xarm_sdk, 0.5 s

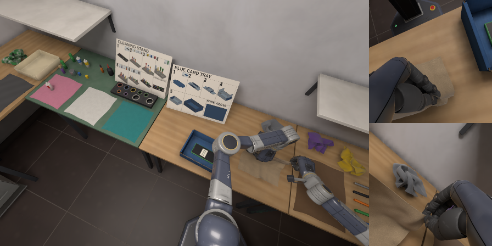R 555 -146 122, 34 1 -94, 93 10 34, 0, tips 16 48 121, 22 56 125, 5 49 123, -12 49 122, -27 51 109. L 544 62 121, 45 25 -85, 87 10 49, 0, tips 11 -44 125, 22 -48 125, 3 -51 128, -13 -47 122, -28 -49 109. Base. Camera 61 334 1004, 48 15 -86, 37 -93 5
right.set_servo_cartesian([555.4, -145.8, 121.9, 159.9, 1.3, 95.9])
right.set_gripper_position(0)
right.move_thumb(15.7, 48.3, 120.9)
right.move_index(22.0, 55.6, 125.5)
right.move_middle(4.7, 49.5, 123.3)
right.move_ring(-12.3, 49.2, 121.9)
right.move_little(-27.4, 50.7, 109.1)
left.set_servo_cartesian([543.6, 62.2, 121.1, 150.2, -10.1, 102.0])
left.set_gripper_position(0)
left.move_thumb(11.5, -44.1, 124.9)
left.move_index(22.4, -48.2, 125.0)
left.move_middle(2.5, -51.2, 127.5)
left.move_ring(-12.7, -47.1, 121.8)
left.move_little(-28.0, -49.4, 109.2)
base.move(0.0, 0.0, 0.0)

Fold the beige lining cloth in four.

right.set_servo_cartesian([510.4, -136.4, 89.8, 155.4, 2.6, 92.9])
right.move_thumb(16.8, 57.3, 117.2)
right.move_index(20.4, 44.3, 120.9)
right.move_middle(4.8, 48.2, 122.6)
right.move_little(-27.5, 51.5, 109.1)
left.set_servo_cartesian([514.7, 72.9, 90.2, 151.7, -7.2, 99.8])
left.set_gripper_position(2)
left.move_thumb(17.0, -67.0, 116.0)
left.move_index(19.5, -35.8, 119.4)
left.move_middle(4.4, -41.5, 122.5)
left.move_ring(-12.6, -46.9, 121.6)
left.move_little(-27.8, -49.1, 109.1)
base.move(0.0, 0.2, 0.0)
